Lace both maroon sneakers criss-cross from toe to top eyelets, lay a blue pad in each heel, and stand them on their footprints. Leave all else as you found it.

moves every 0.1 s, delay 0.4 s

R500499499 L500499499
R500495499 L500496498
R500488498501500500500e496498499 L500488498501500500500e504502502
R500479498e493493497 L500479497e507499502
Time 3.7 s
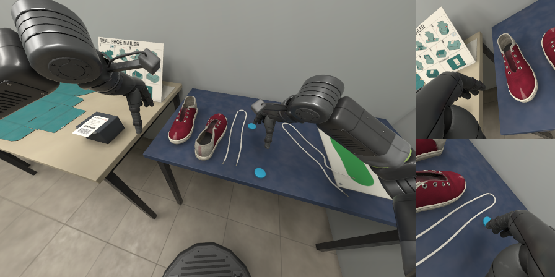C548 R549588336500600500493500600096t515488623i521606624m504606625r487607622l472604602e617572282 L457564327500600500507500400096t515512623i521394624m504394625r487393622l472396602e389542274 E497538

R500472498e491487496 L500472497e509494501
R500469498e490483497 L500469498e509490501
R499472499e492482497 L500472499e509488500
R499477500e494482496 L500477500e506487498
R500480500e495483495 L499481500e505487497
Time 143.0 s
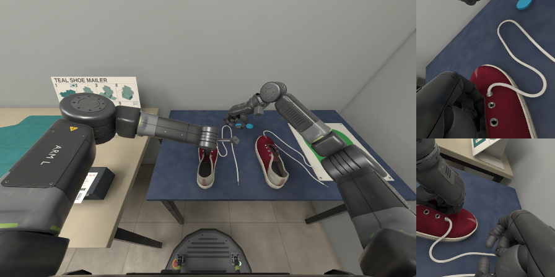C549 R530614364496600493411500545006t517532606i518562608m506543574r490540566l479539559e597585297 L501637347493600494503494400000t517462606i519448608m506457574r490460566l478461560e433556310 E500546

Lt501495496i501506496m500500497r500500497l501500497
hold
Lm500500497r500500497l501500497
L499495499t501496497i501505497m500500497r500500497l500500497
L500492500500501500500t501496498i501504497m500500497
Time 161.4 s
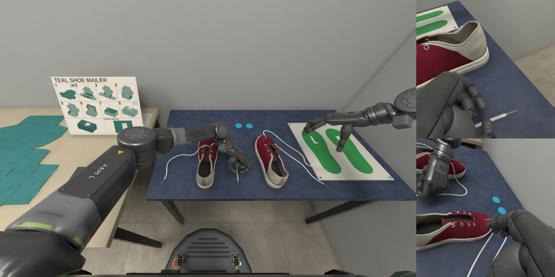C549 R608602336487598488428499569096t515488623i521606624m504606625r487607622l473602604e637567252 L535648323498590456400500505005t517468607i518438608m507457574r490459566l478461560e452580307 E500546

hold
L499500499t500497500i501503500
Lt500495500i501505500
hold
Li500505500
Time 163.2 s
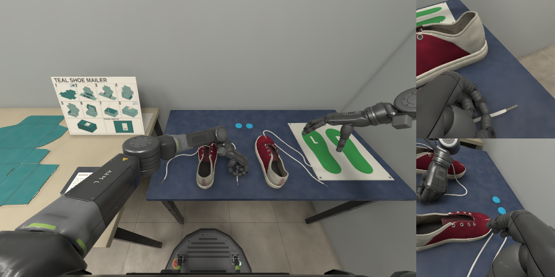C549 R608602336487598488428500569096t515488623i521606624m504606625r487607622l473602604e637567252 L536653323498590456400500505000t518461607i520449609m507457574r490459566l478461560e454586305 E500546

Lm500500497l500500498
Lm500500497r500500497l500500498
Lm500500497l501499498
L499493499r500499498
L498479501501499500500m500499498l500499498e492496503
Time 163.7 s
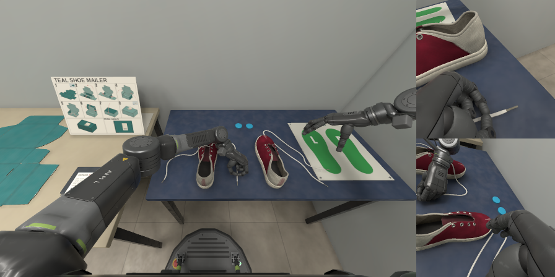C549 R608602336487598488428500569096t515488623i521606624m504606625r487607622l473602604e637567252 L536653323498590456400500505000t518461606i520449608m507457569r490459561l479461556e454586305 E500546

R494499501 L497469510504496501500i501504497r500499499
R484500504500499499500 L494469522509492502500t500497499i501503498m500499500r500499500l500499500
R470503508500497499500 L492472532513489503500m500500502r500500501l500500501
R458505513501496499500 L491476536515487503500l500500502
R451505516502496499500 L492477537515487503500r500500502
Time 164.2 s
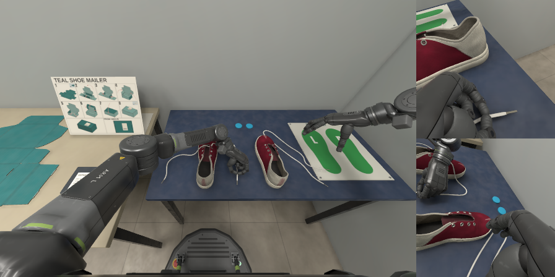C549 R608602336487598488428500569096t515488623i521606624m504606625r487607622l473602604e637567252 L535648324498590456400500504000t518461607i519449608m507456565r490459558l479459553e452585305 E500546

R447506517502495499500 L492478537516487503500m500500501
R446506517501495499500 L492477537516487503500e493471506
R446506517501495499500 L491478536515487503500e495470505
R445506517502495499500 L489477537515487502500e496471504
R445506517502495499500 L485477537515487502500m500500501l501501500
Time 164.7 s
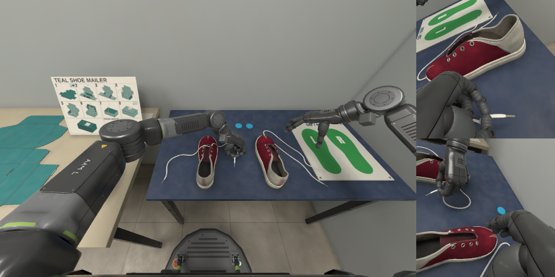C549 R591604342489599488424500565096t515488623i521606624m504606625r487607622l473602604e633573259 L532636341500597478401496483000t518461607i520449608m507456567r490458560l478459554e444574309 E500546

R446506517502495499500 L474479533514488502500
R445506517501495499500e471508533 L461483528510491502500
R446506517501495499500e470506532 L450488520506495502500
R446506517502495499500e467505531 L445491512
R446507517502495499500 L443496505
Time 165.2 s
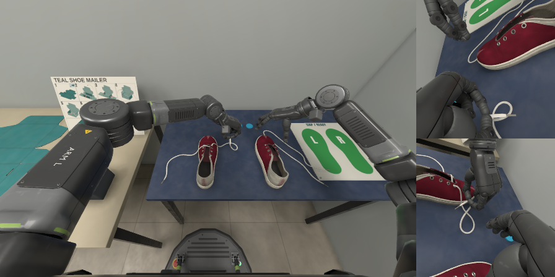C549 R564608350492599489419500558096t515488623i521606624m504606625r487607622l473602604e623581275 L526626361497600503408498461000t518461607i520449608m507456568r490458560l479460555e441560311 E500546

R446506517502495499500 L444500498
R451505516502495500500 L454508491e461503486
R459504513502496500500 L473513485e475502490
R471503509 L490513486500500500500
R481502505501498500500 L499507491
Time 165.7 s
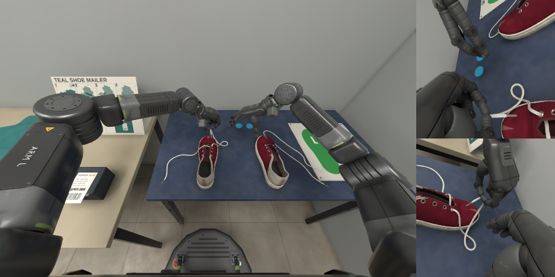C549 R537612359495599490414501551096t515488623i521606624m504606625r487607622l473602604e606584291 L501621368494599511411500455000t518461607i520449608m507456568r490458560l479460555e424555308 E500546

R489501503
hold
hold
hold
hold
